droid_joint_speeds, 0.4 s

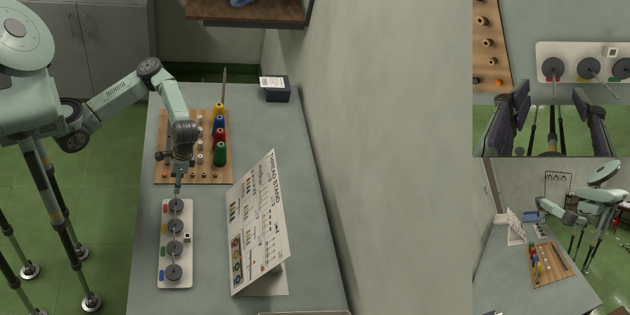R joints -16 110 77 109 61 96 104, 525 -288 964, -11 4 -99, -35 -94 0, 61. Torso joints 614. Base. Camera 230 -1210 2187, 33 58 -74, 91 -41 8

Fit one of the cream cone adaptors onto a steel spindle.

[-0.39, -0.06, -0.11, 0.03, 0.13, 0.10, 0.34, 0.66, 0.001, 0.000, 0.000, 0.000]
